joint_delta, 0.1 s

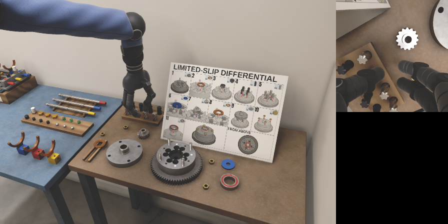R joints 109 2 117 77 66 24 75, 818 -655 888, 0 0 -100, -41 91 0, 20, tips 0 -23 176, 15 19 177, -15 19 178. Torso joints 617. Base. Camera -131 -587 1524, 81 -15 -57, -22 -97 -6

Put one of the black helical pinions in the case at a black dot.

R484527494431522506428502t500499500i500502500m500502500
